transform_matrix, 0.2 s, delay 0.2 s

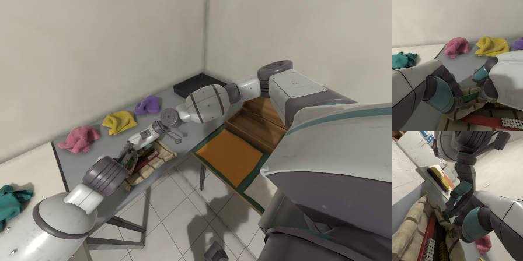R 635 -88 867, 39 38 -84, 4 90 43, 0, tips 21 47 154, 30 63 155, 6 59 154. L 621 -13 850, 18 -30 -94, -87 -49 -1, 2, tips 22 -49 151, 30 -69 153, 5 -74 154. Base. Head -45 48. Camera 186 -56 1408, 47 -47 -74, -71 -71 0
right matrix: -0.919 0.036 0.393 0.635 0.198 0.904 0.380 -0.088 -0.342 0.427 -0.837 0.867; gripper: 0.000; thumb: 0.021 0.047 0.154; index: 0.030 0.063 0.155; middle: 0.006 0.059 0.154
left matrix: 0.454 -0.873 0.177 0.621 -0.821 -0.487 -0.296 -0.013 0.345 -0.011 -0.939 0.850; gripper: 0.002; thumb: 0.022 -0.049 0.151; index: 0.030 -0.069 0.153; middle: 0.005 -0.074 0.154
base: 0.000 0.000 0.000
head: -0.784 0.839

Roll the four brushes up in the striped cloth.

right matrix: -0.919 0.036 0.393 0.635 0.198 0.904 0.380 -0.088 -0.342 0.426 -0.838 0.867; thumb: 0.024 0.069 0.146; index: 0.029 0.048 0.149; middle: 0.007 0.054 0.151
left matrix: 0.454 -0.873 0.177 0.617 -0.822 -0.487 -0.297 -0.006 0.345 -0.011 -0.939 0.852; gripper: 0.001; thumb: 0.022 -0.048 0.152; index: 0.030 -0.068 0.153; middle: 0.005 -0.073 0.153
